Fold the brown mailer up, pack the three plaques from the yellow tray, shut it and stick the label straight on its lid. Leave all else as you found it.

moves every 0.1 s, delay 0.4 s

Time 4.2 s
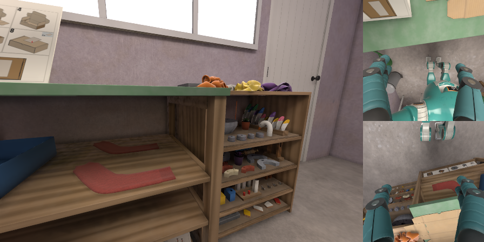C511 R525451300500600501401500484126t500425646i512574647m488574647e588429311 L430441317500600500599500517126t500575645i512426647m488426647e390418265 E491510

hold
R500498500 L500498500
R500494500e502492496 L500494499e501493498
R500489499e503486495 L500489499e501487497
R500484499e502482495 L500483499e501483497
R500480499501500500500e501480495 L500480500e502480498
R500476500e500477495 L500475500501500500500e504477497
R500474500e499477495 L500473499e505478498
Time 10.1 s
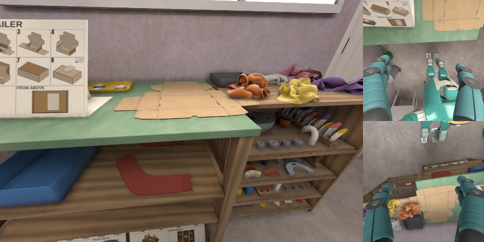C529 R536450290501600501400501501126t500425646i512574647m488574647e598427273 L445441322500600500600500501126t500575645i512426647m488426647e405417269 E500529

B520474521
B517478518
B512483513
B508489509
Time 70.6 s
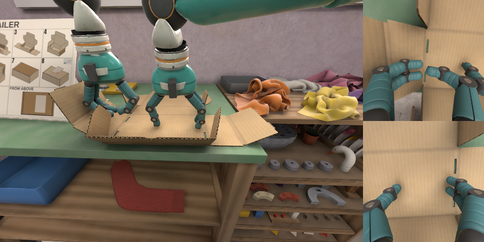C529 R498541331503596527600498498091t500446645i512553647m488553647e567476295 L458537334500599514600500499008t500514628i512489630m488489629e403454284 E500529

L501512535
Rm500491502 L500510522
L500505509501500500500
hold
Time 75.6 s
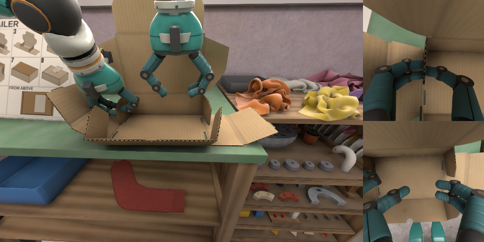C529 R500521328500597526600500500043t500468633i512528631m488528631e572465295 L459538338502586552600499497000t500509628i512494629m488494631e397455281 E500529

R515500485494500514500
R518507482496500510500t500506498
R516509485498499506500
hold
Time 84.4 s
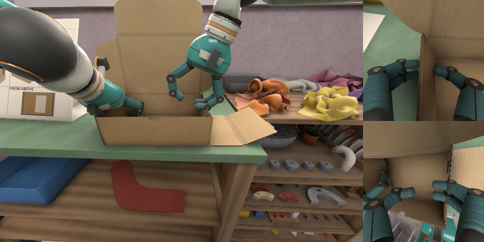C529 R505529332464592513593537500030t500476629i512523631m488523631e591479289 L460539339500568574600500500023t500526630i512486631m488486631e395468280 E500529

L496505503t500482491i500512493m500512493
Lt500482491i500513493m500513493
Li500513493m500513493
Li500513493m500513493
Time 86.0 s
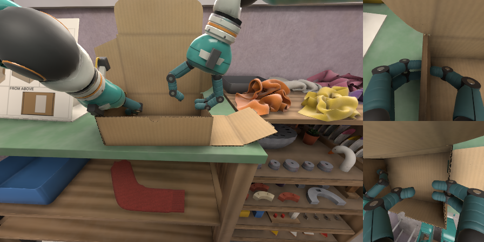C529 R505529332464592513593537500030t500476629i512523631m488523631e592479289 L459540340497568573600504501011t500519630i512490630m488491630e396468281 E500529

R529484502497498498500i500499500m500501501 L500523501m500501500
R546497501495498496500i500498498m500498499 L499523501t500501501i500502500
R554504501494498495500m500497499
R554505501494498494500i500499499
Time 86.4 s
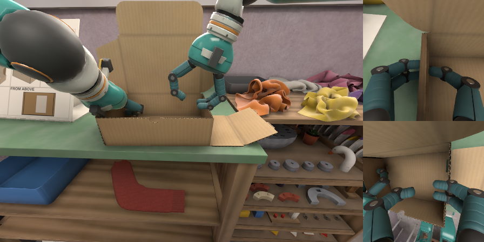C528 R508526332464592512593536500032t500476629i512525632m488526631e593477289 L459541340496569572600505501010t500517628i512489630m488490630e397469282 E500529

R551510502495498494500 Lt500501500
R548517502496499494500 Lm500502499
R545527502497499493500 L498521502506500501500
R537532502499500494500
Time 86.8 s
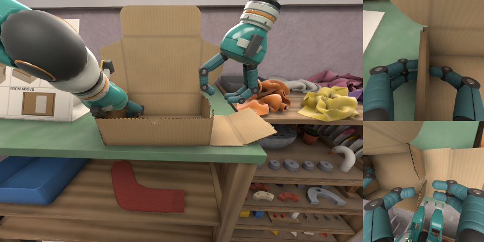C528 R526526332469595505595531500030t500476629i512523631m488524631e602475285 L460541340496571571600505500013t500518629i512488631m488488631e397469282 E500529

R522523502499500496500
R508508503 Li500503499
R500501503500500499500
hold
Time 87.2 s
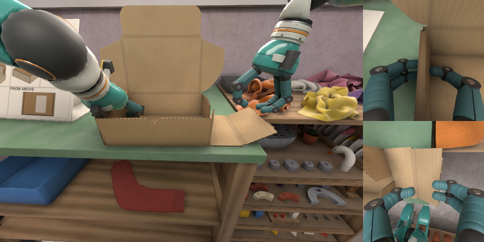C528 R549537331479598500598521500030t500476629i512523631m488523631e612476278 L460541339496571570600505500014t500519629i512488631m488488631e397468282 E500529

hold
hold
hold
R500501503
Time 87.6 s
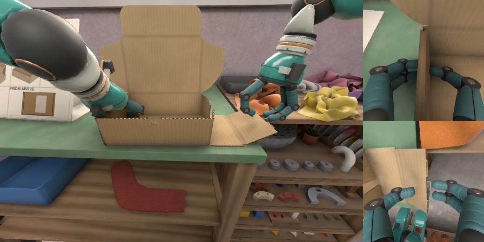C528 R551538331481598500598519500030t500476629i512523631m488523631e612477277 L460541339496571570600505500014t500519629i512487631m488488631e397468282 E500529

R499501504
R499501504
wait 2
L498518503
L498515503t500497499i500506498m500505498
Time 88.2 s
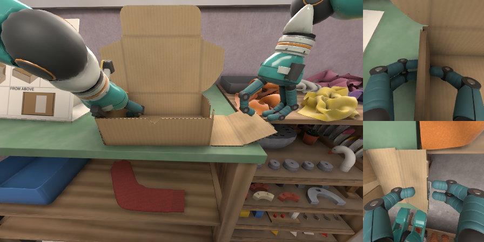C528 R550538332481598500598519500030t500476629i512523631m488523631e612477277 L460541339496571570600505500014t500519629i512487631m488488631e397468282 E500529

Lt500492496i500510495m500509496
Lt500487493i500514493m500513493
Lt500488493i500513493
L498515502t500487493i500514493m500513493
Lt500487493
hold
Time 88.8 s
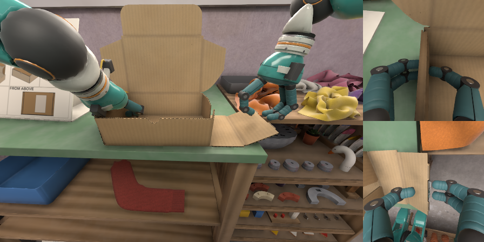C529 R550538332481598500598519500030t500476629i512523631m488523631e612477277 L460541339496571571600505500010t500516628i512490631m488490630e397468282 E500529

Lt500488493i500513493m500513493
hold
hold
hold
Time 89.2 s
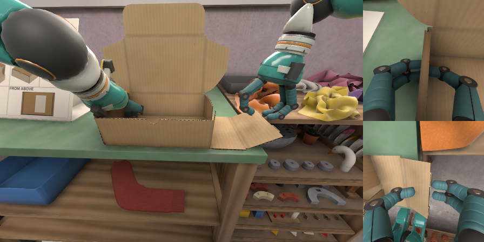C529 R550538332481598500598519500030t500476629i512523631m488523631e612477277 L460541340496571571600505500004t500513628i512492630m488492630e397469282 E500529

L498510501506503504500t500491495i500511494m500511495e503506502
L499506501506505507500t500493496i500509495m500509496
L500508501506504505500t500495497i500508496m500507496
R500500501 L499512501t500495498i500507496m500506497
L498515501t500496498i500506496m500505497
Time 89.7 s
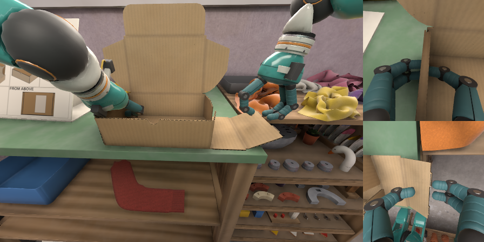C529 R550538332481598500598519500030t500476629i512523631m488523631e612477277 L460541340496571571600506500004t500513628i512492631m488492630e397468282 E500529

L498517501i500506497m500504498
L498519501t500497499i500505497
L497520501
L497520501m500504498
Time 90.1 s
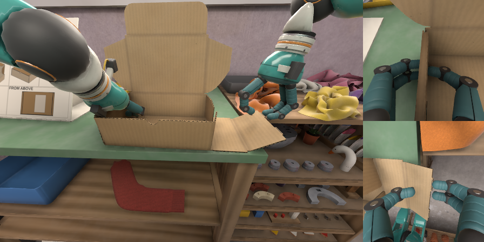C529 R551538332481598500598519500030t500476629i512523631m488523631e612476277 L460541339495569572599511496005t500514628i512492631m488493631e398467283 E500529

Lt500498499i500505498
hold
hold
L498521501t500498500m500503499
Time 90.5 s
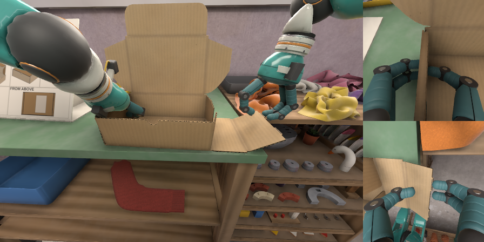C528 R551538332481598500598519500030t500476629i512523631m488523631e611477277 L461541340495570571599511496005t500514628i512492631m488493631e399467283 E500529

L498522501t500499500i500504498
hold
L498522501m500503499
Li500504499
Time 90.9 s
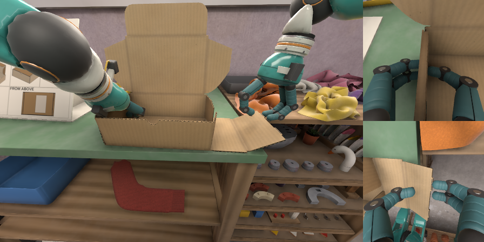C528 R551538332481598500598519500030t500476629i512523631m488523631e611477277 L460541340495570571599511496005t500514628i512492631m488493631e399467283 E500529

L498522501
Lt500500501m500503499
hold
R499502500500501500500 L498521501t500499500
R498508489500504500500e508498494 L498517501t500495497i500508496m500506497
R495515478500508499500 L498512501t500491495i500511494m500510495
R482515483500506498500 L498508501t500489493i500513493m500511493
R468511496499502497500i500498500 L498504501t500489493i500513493m500512493
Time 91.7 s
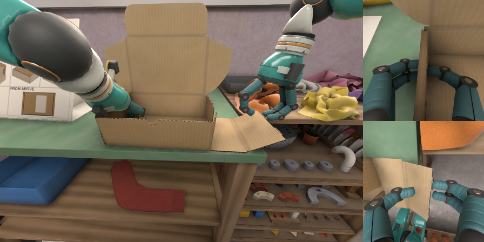C528 R551538332481598500598519500030t500476629i512523631m488523631e612477278 L461541340495571571599511495006t500515629i512491631m488492631e399467283 E500529

R459506503i500495499 L499503501506501500500m500512494
R467502504500500499500i500498499 Lt500488493
R475490503503501502500
R479480502505501505500
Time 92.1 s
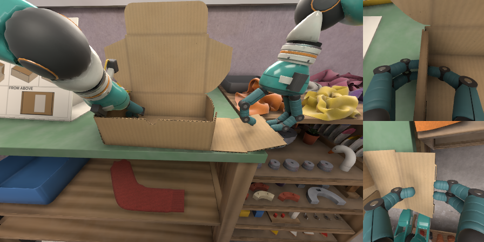C529 R546543325483598501598517492032t500476629i512526631m488525631e610478278 L460541339495570571599511495005t500514629i512492631m488493631e398467283 E500529

R480474502507501506500m500497499
R480473502507501507500i500496499m500496499
R477474502508502508500i500495499
R474479503508502507500i500495499m500495499
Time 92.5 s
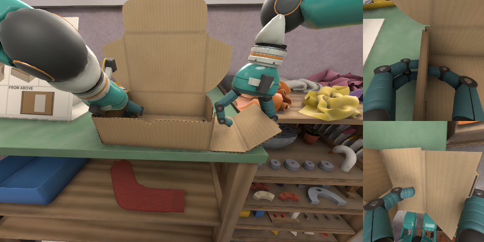C529 R533540326482598504598518492032t500476629i512526631m488526631e605478282 L460540340495569572599512496004t500514629i512492631m488493631e398467282 E500529

R471484503507502507500i500496499
R473486503506502506500
R495482504507502500500i500499500
R520476505510503494500i500501501
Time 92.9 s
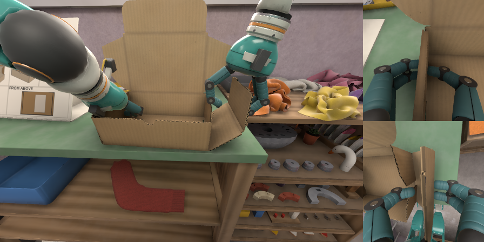C529 R525529327473595515596528492031t500476629i512524630m488524631e605475282 L460540340495569573599512496004t500514629i512492632m488493631e398467282 E500529

R536476504509503490500i500502501
R540481502506502490500m500499500
R543488500503501492500m500501500
R546496498501500496500
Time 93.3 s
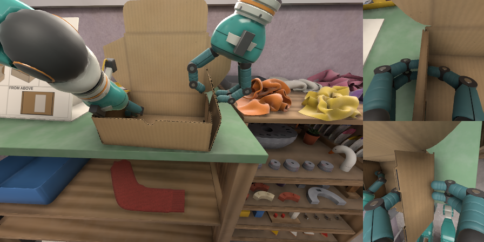C529 R519520328471592526594532493028t500476629i512521630m488522630e605471282 L460540339495569572599512495004t500514629i512492632m488493631e398467282 E500529

R548505497501500503500e537494464
R545513497501501510500m500501500e539498456
R532522498501501510500
R518528500502501508500
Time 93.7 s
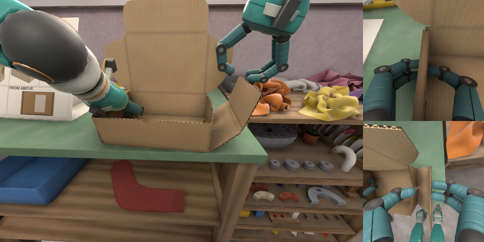C529 R537513329483592535598521492029t500476629i512523631m488521630e616464274 L460540339496569573599511495004t500514629i512492632m488493631e398467282 E500529

R510532501502500506500
R509529501502500505500
R506518500502501503500
hold
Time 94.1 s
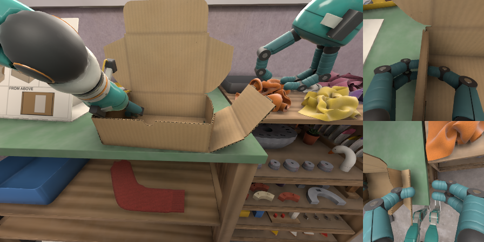C529 R552517328475589537595530492029t500476629i512523631m488523630e627465262 L460541340496568573599512495004t500514629i512492632m488493631e398467282 E500529

hold
R499501501
R497501500
R484501497501502501500
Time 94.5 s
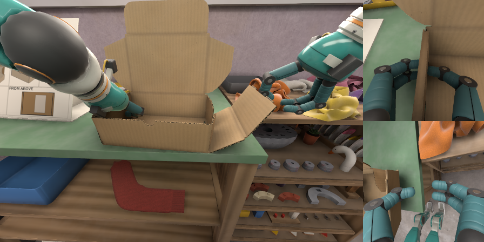C529 R556528328468586540592537493029t500476629i512523631m488523630e630469256 L460541339496569573599512495004t500514629i512492632m488493631e398467282 E500529

R469500495502504501500
R463497496503504501500
R465494500503504501500
R466491503504503500500e481506524
